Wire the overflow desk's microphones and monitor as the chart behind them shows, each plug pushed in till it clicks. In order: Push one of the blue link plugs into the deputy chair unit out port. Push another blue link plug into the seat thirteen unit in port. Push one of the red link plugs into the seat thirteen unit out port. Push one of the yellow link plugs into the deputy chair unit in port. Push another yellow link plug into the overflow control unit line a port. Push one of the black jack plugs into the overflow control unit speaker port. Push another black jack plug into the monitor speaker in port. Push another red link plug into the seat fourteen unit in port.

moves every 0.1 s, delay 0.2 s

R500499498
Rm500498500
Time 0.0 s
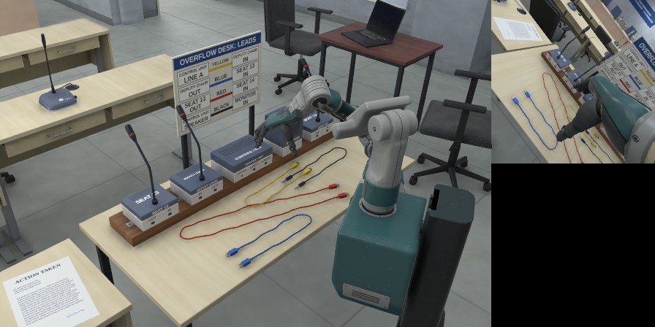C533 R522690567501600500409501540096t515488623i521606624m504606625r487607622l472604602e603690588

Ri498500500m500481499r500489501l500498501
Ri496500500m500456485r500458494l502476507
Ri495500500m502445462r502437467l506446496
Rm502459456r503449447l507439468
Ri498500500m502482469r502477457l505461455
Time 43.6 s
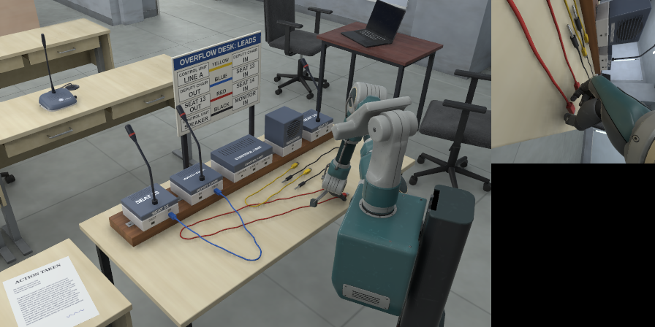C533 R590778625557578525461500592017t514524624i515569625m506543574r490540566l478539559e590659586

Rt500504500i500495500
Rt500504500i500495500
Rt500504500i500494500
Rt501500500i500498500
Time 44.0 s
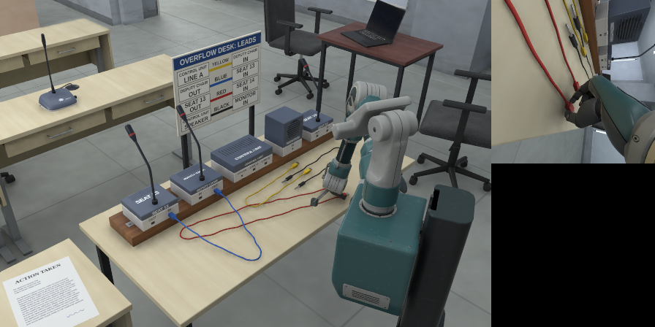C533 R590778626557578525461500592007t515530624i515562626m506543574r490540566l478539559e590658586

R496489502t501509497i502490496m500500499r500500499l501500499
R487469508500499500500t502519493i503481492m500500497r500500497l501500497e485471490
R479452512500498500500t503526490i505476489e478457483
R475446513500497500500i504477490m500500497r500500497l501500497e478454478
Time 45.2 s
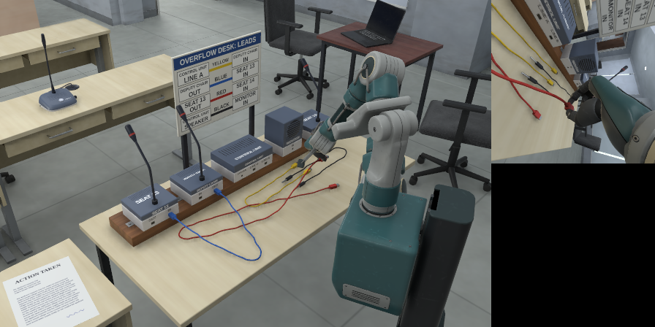C533 R568739633546581536446494584002t513534624i519558625m506543567r490540559l479539553e594629570

R477495479502483511500
R477497478502482511500e534515502
R476498477502482510500t506524491m500501499r500502499l500501499
R474499476501482510500
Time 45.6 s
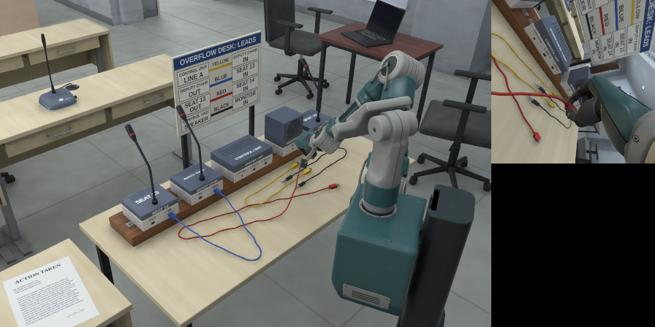C533 R556735626524585547429482568003t514534624i518558625m506544564r490541557l479541552e608630568

R472500474501482510500
R470500473502482509500
R466501470504483508500e511527511
R461501468506484507500t506524490e503529515
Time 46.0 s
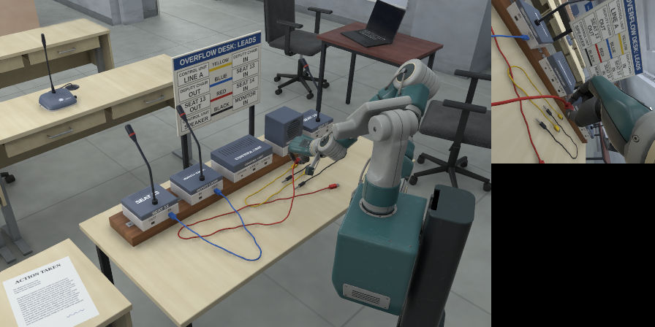C533 R544734617499586552418470548003t515534624i518558625m506545563r490543556l478542551e619638569

R457501465507486507500e497534519
R455501465509488506500
R454502464511490505500
R453503464512492503500t506524491
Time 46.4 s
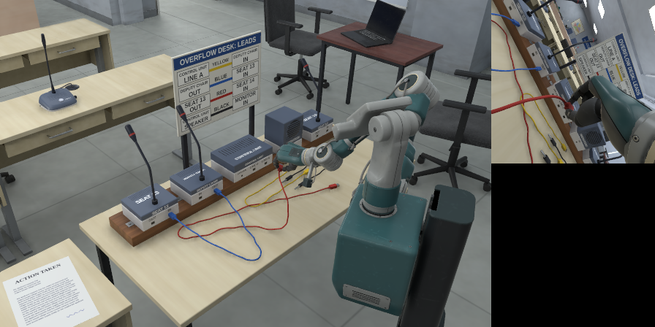C533 R528734605479581555413459527003t515534624i518558625m506545563r490543556l478542551e621649574

R453503464511494502500
R454502465510493501500
R454502466508491499500
R453501466507488497500
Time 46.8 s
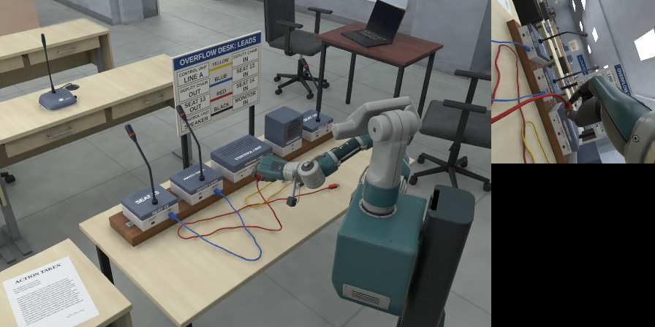C533 R509735592468570564413452509003t516534624i518558625m506545563r490543556l478542551e617678584

R452501466505485494500
R453500467504484493500
R456499469503483491500
R459499471502482490500
